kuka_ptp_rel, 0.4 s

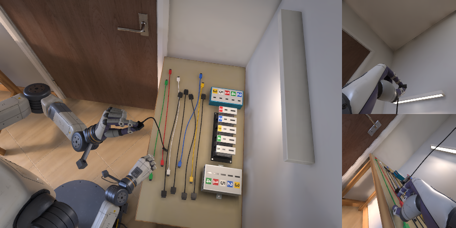R joints -33 15 1 128 -27 -29 37, 421 -298 824, 56 -16 -81, 81 -9 58, 13, tips 15 29 123, 15 69 125, 6 43 74, -10 40 66, -22 39 60. L joints 64 -4 -81 106 -66 -54 126, 408 -270 1276, 45 -88 16, -19 -27 -94, 0, tips 17 -38 124, 17 -56 126, 7 -45 63, -10 -43 56, -22 -41 51. Torso joints 702. Base. Camera 207 -480 2000, 37 17 -91, 50 -86 4

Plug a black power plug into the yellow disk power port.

R: PTP_REL {A1 10.39, A2 2.23, A3 -9.83, A4 0.90, A5 -4.61, A6 -20.04, A7 -15.23}
R: GRIP(21.3)
R: SET_thumb({thumb_x -0.3, thumb_y -3.3, thumb_z 0.7})
L: PTP_REL {A1 0.02, A2 0.06, A3 0.03, A4 0.41, A5 0.15, A6 -0.12, A7 -0.36}
